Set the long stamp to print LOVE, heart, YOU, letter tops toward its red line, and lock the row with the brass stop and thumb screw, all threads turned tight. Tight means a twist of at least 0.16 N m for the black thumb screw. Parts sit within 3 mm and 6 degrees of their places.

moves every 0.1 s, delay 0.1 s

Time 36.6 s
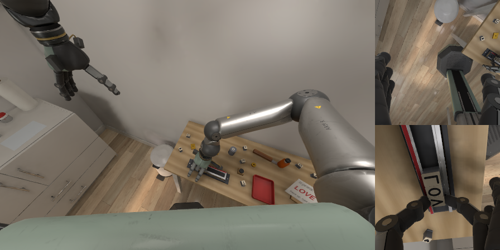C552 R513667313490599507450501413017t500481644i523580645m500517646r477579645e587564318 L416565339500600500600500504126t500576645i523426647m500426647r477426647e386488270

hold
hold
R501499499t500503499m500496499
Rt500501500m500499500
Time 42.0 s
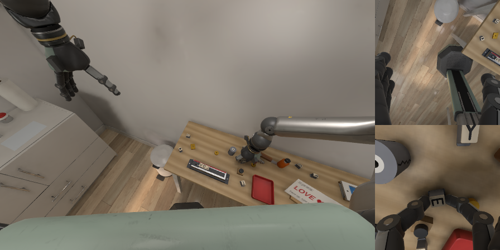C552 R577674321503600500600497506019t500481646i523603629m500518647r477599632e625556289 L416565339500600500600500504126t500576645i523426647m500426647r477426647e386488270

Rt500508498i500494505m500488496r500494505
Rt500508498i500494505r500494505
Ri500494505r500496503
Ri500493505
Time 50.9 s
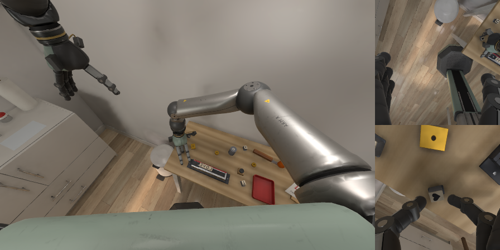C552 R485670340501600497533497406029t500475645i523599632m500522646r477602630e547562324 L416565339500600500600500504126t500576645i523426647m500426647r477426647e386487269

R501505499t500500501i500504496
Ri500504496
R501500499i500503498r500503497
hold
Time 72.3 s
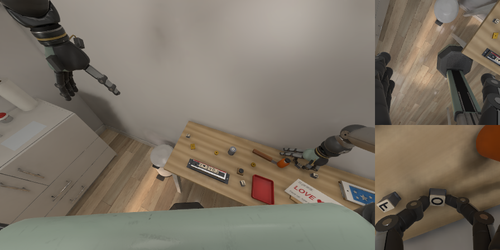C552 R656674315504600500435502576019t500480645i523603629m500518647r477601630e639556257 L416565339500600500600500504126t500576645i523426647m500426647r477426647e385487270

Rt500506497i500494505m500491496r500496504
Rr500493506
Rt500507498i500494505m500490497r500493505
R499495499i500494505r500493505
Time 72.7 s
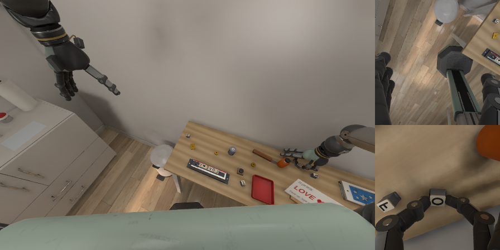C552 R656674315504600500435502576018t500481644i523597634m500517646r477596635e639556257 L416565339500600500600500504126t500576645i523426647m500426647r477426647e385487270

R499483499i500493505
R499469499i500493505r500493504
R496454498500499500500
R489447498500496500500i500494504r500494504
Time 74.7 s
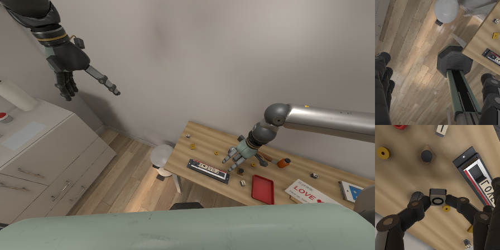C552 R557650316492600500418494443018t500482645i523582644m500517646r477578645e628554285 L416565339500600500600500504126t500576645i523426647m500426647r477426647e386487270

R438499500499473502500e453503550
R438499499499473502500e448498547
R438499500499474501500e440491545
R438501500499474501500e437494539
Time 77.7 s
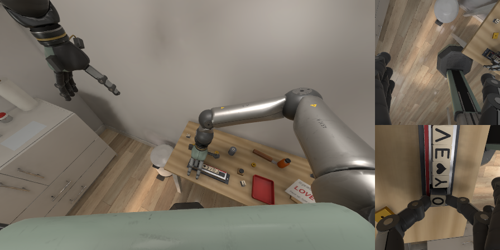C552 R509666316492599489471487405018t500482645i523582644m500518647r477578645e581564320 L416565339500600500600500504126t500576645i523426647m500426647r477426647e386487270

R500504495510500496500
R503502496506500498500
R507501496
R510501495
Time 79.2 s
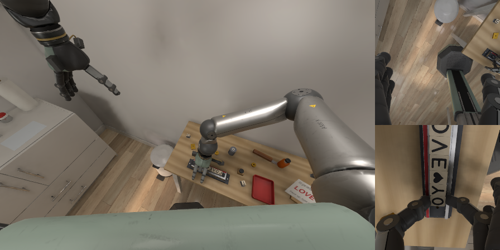C552 R514667313497600503470502404018t500482645i523581644m500518647r477578645e582564320 L416565339500600500600500504126t500576645i523426647m500426647r477426647e386487270

R501498499t500499500m500501500
R500496500t500499500m500501500
R499489503500503500500t500496500m500503500
R497483508500508500500t500493500i500507495m500507500r500509495
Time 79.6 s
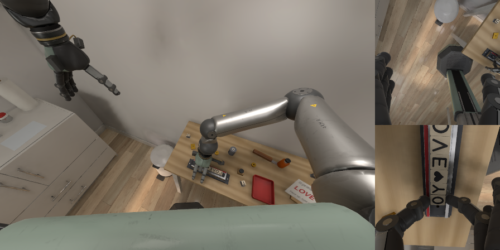C552 R514666313497600503470502405022t500480645i523582644m500520647r477578645e582564320 L416565339500600500600500504126t500576645i523426647m500426647r477426647e386487270

R493487522500519500500t500493500i500511493r500514492
R489495534499530499500i500512492r500517490e486496505
R486498541499537499500i500513491r500513491e481498506
R486498543500538499500i500510492r500511492e477492507
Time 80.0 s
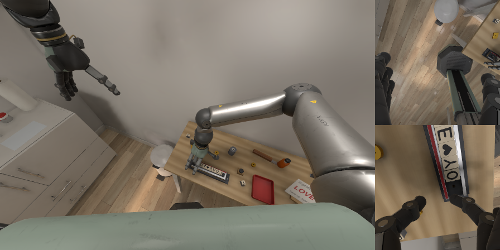C552 R511662325499600503439502421034t500473645i523593637m500526647r477592637e579561322 L416565339500600500600500504126t500576645i523426647m500426647r477426647e386487270

R486497543500538500500i500508494r500508494e477492506
R486497544500538500500r500506495e475499505
R487498542500538500500i500504497
R487498542500538500500i500502498
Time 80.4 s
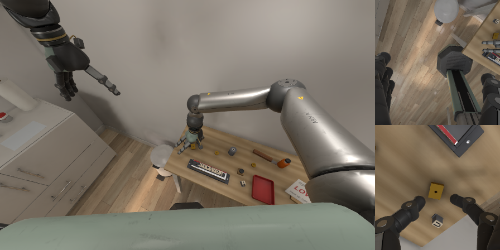C552 R504661344501600501405502468036t500473645i523601631m500526647r477602630e569559324 L416565339500600500600500504126t500576645i523426647m500426647r477426647e386487270

R487499542500537500500r500503497
R489501539500534500500r500504496
R491506529501526500500i500502498r500504496
R494509520501518500500e474505498
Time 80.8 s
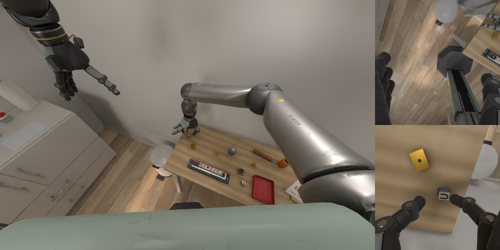C552 R499661362502600499402502521036t500473645i523600631m500526647r477599632e556562325 L416565339500600500600500504126t500576645i523426647m500426647r477426647e386487269

R498505509501509500500e485500499
R501501502
Ri500503497
R502499499r500504496
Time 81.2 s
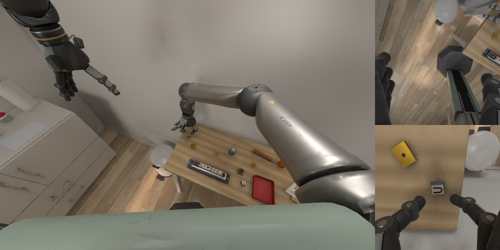C552 R498664366502600499406502533036t500473645i523600631m500526647r477598633e550563324 L416565339500600500600500504126t500576645i523426647m500426647r477426647e386487269

R501501500t500502500i500502498m500498500
R501510500t500504499m500495499r500504497
R501520499t500507498i500499501m500490497r500501499
R501520499t500502499i500502498m500498499r500504496
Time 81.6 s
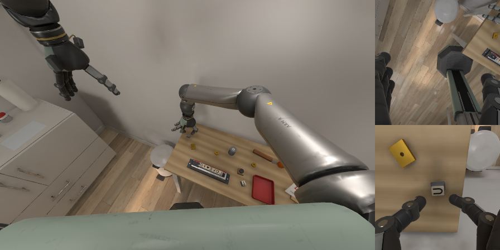C552 R497667366502600499405502532031t500474645i523600632m500524646r477599632e549564324 L416565339500600500600500504126t500576645i523426647m500426647r477426647e386487269

R501513499t500499500i500504497m500501501
R501508499
R501505499i500503497
R501502499i500501499m500501500
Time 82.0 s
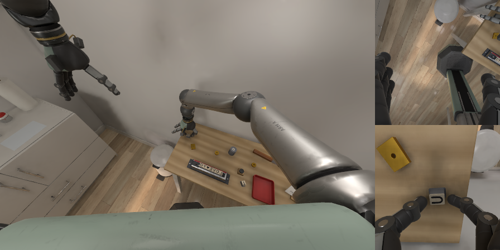C552 R497673366502600500405502532029t500475645i523602630m500523647r477602629e547569323 L416565339500600500600500504126t500576645i523426647m500426647r477426647e386487269

hold
hold
R501499498500501501500
hold
R502499499500500500500
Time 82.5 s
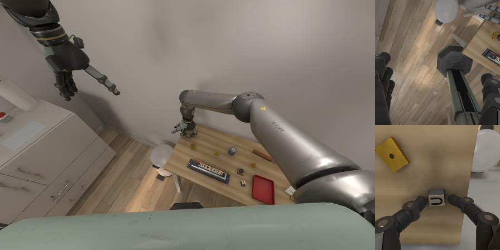C552 R497674366502600500406502533030t500475645i523603629m500523647r477602629e547569323 L416565339500600500600500504126t500576645i523426647m500426647r477426647e386487269

R501499499
hold
Rt500501500m500498500
Rt500505500m500495500
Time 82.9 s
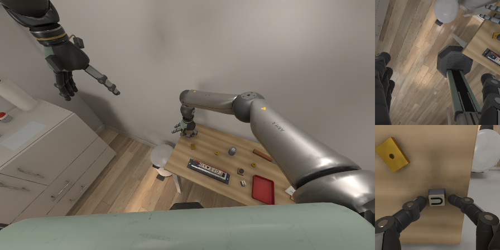C552 R497674366502600499406502533030t500475645i523603629m500523647r477602629e546569323 L416565339500600500600500504126t500576645i523426647m500426647r477426647e386487269

Rt500508500m500492500
Rt500510500m500495500
Rt500504500m500495500
Rt500500499m500497499
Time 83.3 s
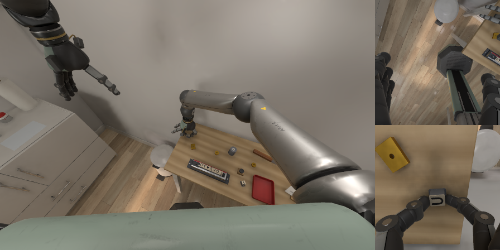C552 R497674366502600499406502533019t500481645i523603629m500518647r477602629e546569323 L416565339500600500600500504126t500576645i523426647m500426647r477426647e386487269

Rt500502499i500497502m500492497r500498502
Rt500505498i500494505m500489496r500495504
Ri500494505r500494505
R501498498t500507498i500494505r500494505
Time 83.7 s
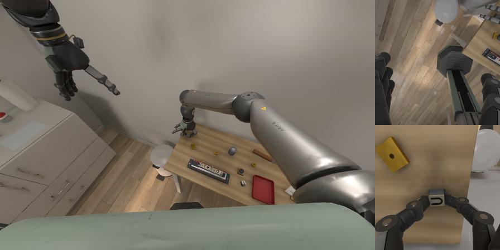C552 R497674366502600499406502533018t500481645i523599632m500516646r477600631e546569323 L416565339500600500600500504126t500576645i523426647m500426647r477426647e386487269

R501495497500499500500i500494505r500494505
R502485494500496501500i500493505r500493505
R503475487500490501500i500493504r500493505
R507476472500477502500i500493504r500493504
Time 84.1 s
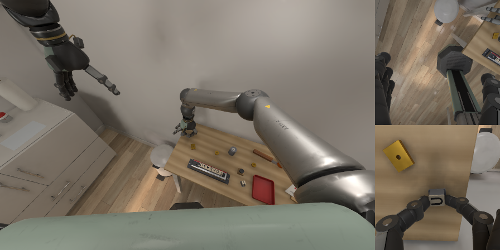C552 R498669365501600500404501528017t500481645i523592638m500516646r477593637e549568323 L416565339500600500600500504126t500576645i523426647m500426647r477426647e386487269

R510483458500465503500i500493504r500493504e539483502
R512489451500459504500i500493504r500493504e538485500
R512493449499457504500i500493504r500493504e532488498
R511495450498458503500i500494503r500493504e525492497
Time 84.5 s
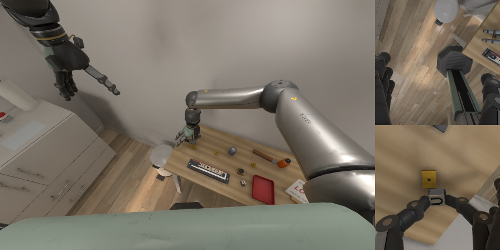C552 R501663347497600500403497476017t500481645i523584642m500516646r477585642e565560325 L416565339500600500600500504126t500576645i523426647m500426647r477426647e386487269

R510495450497458503500e521490497
R510496451496459503500
R510498454496461502500
R508504462497468502500
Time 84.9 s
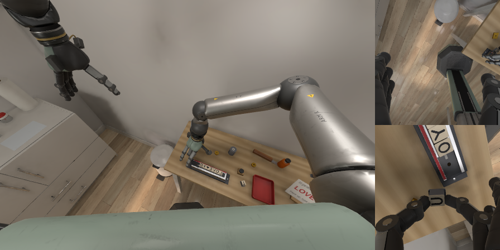C552 R506661325494600493437491423017t500481645i523579645m500516646r477579645e575556323 L416565339500600500600500504126t500576645i523426647m500426647r477426647e386487270

R505507474498478501500
R503506486499489500500
hold
R501500499499500500500
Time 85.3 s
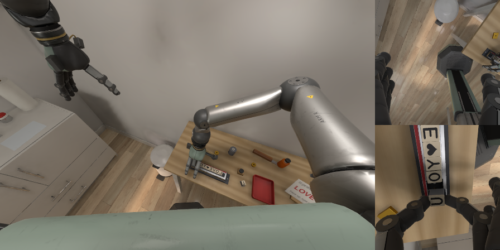C552 R507663316495599490461489409017t500481645i523579645m500516646r477579645e576557323 L416565339500600500600500504126t500576645i523426647m500426647r477426647e386487270

hold
hold
R502503500498500502500
R502506500495500503500
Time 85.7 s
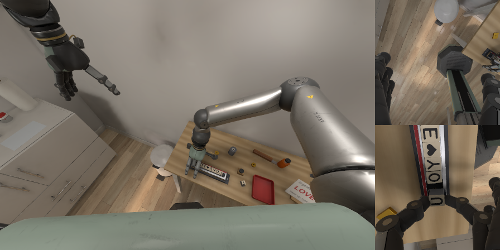C552 R507664316495599488461487409017t500481645i523579645m500516646r477579645e576557323 L416565339500600500600500504126t500576645i523426647m500426647r477426647e386487270

R502506500
R502504500
R502502500
R502500501
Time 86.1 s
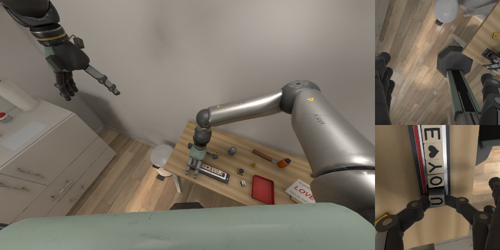C552 R508666316493598484461482410017t500481645i523579645m500516646r477579645e577559322 L416565339500600500600500504126t500576645i523426647m500426647r477426647e386487269

R501501499504500498500
R501502497509500496500
R500503495512500495500
R500504495512500495500e482500504
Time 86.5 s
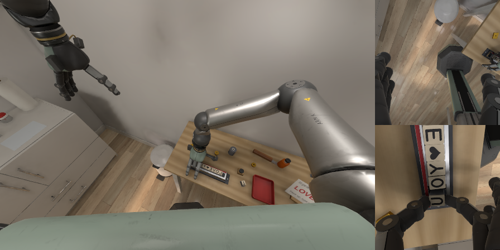C552 R508667316497600493461492408017t500481645i523579645m500517646r477579645e576559323 L416565339500600500600500504126t500576645i523426647m500426647r477426647e386487270

R502503495507500497500e489497503
R505501496e498500500
R508501496e505500499
R512501494500500500500e509501498
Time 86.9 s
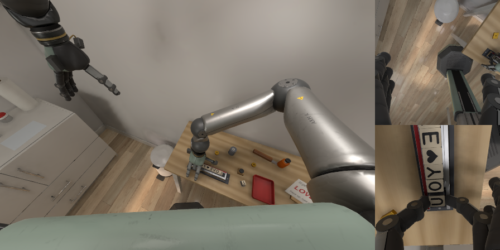C552 R509668315501600502460502408017t500481645i523579645m500516646r477579645e572558324 L416565339500600500600500504126t500576645i523426647m500426647r477426647e386487270

R514500493
R514500493
R510500495
hold
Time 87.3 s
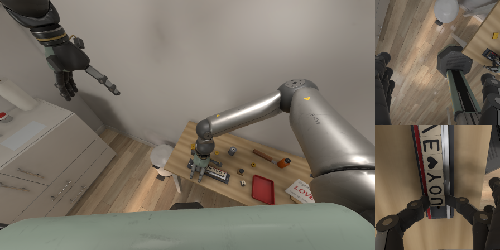C552 R514668313500600502460502408017t500481645i523579645m500516646r477579645e576558323 L416565339500600500600500504126t500576645i523426647m500426647r477426647e386487270

hold
Rt500504498i500499500m500493498r500499500
Rt500501499m500498499
R502499498t500499500i500501500m500501500r500501500
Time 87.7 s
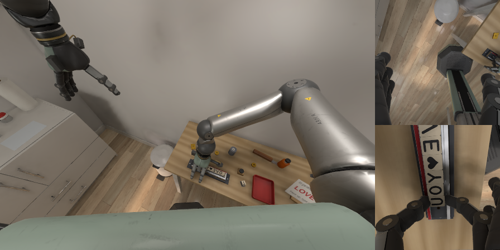C552 R515668312500600502460502408017t500481645i523578645m500516646r477578645e577558323 L416565339500600500600500504126t500576645i523426647m500426647r477426647e386487270

Ri500501500r500501500
Rt500499500m500501500
Rt500499500m500501500
Rt500498500m500502500
Rt500493502i500502499m500507502r500502499
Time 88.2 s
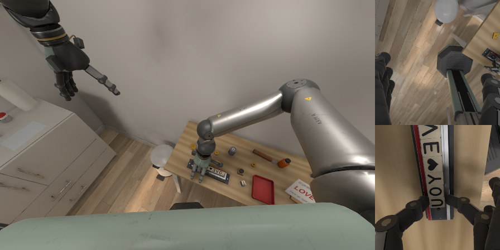C552 R515668312501600502460502408021t500479645i523579645m500519646r477579645e577558323 L416565339500600500600500504126t500576645i523426647m500426647r477426647e386487270

Rt500478505i500510495m500522504r500510494
Rt500461504i500518489m500540503r500517489
Rt500455500i500518488m500547499r500516490
Rt500462496i500514489m500536496r500515489
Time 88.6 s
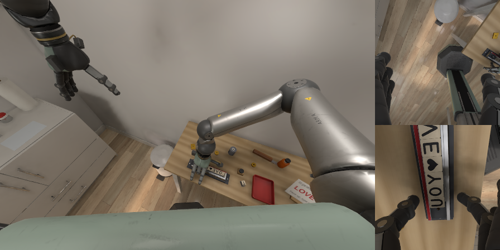C552 R515668312501600502460502408072t500456650i523591638m500546651r477590639e577558323 L416565339500600500600500504126t500576645i523426647m500426647r477426647e386487270

Rt500475495i500509493
Rt500486496r500506495
Rm500503499
R500499500t500499499m500500499
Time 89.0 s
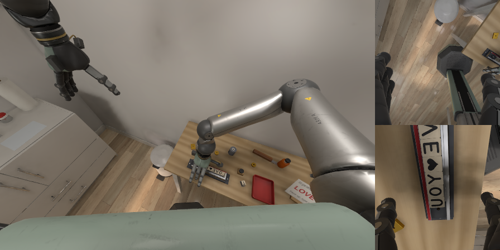C552 R515668312501600502460502408126t500425646i523603629m500573647r477602630e577558323 L416565339500600500600500504126t500576645i523426647m500426647r477426647e386487270

R498496506500506500500t500504500m500496500
R496491515500514500500t500508500m500492500
R494491526500523501500t500510499m500490500
R491495535500531501500t500510499m500490500
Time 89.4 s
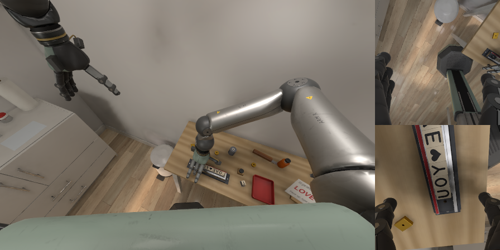C552 R513665317501600501447501415119t500430646i523603629m500567647r477603629e576557323 L416565339500600500600500504126t500576645i523426647m500426647r477426647e386487270

R490498539499535500500t500509499m500490499
R489499541500536500500t500508500m500489500e485504503
R489501540500535501500t500507500m500489500e484504503
R490504538500533501500t500506500m500489500
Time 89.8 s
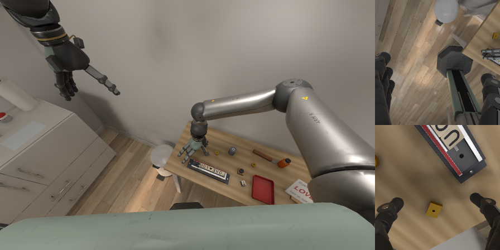C552 R508665335501600500411501454096t500440645i523603629m500554647r477603629e573558323 L416565339500600500600500504126t500576645i523426647m500426647r477426647e386487270

R493509530501527501500t500507499m500488496
R495512519501519500500t500507500m500488492
R498508510501510500500t500508500m500489488
Rt500509499m500490487
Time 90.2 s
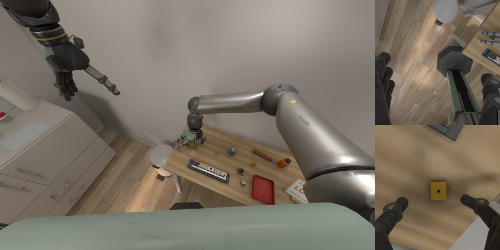C552 R505669347500600500401500489074t500447645i523603629m500539642r477603629e567563324 L416565339500600500600500504126t500576645i523426647m500426647r477426647e386487269

Rt500509496m500490491
Rt500510492m500496495
Rt500509490m500497499
Rt500510487m500496500
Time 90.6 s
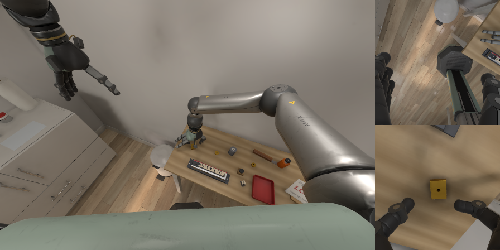C552 R505669347500600500401500490053t500458641i523603629m500529631r477603629e566563324 L416565339500600500600500504126t500576645i523426647m500426647r477426647e386487269

Rt500510490
Rt500509494
Rt500501502i500499501m500495498r500499501
Rt500494504i500499500m500500499r500500499
